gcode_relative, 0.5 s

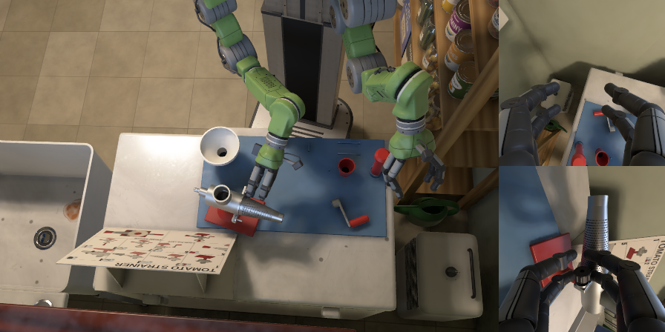R 519 37 136, 81 -12 -57, 58 -2 82, 8, tips 18 -14 145, 18 10 144, -18 18 147, -18 -18 147. L 452 413 339, 56 32 -77, 50 -87 0, 62, tips 19 39 146, 18 -39 146, -18 -39 146, -18 39 146. Base. Camera 851 258 1424, -29 -20 -94, -31 95 -10

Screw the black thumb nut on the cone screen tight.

T1 G91 G1 X0.3 Y-0.6 Z-1.3 A-0.3 B-9.7 C0.0 S0.0
T1 M100 (thumb) 0.0 22.5 -10.4
T1 M100 (index) 0.0 -29.4 -15.9
T1 M100 (middle) 0.0 -31.2 -18.8
T1 M100 (ring) 0.0 30.9 -18.8
T2 G91 G1 X0.0 Y0.0 Z0.0 A0.0 B0.0 C0.0 S61.8
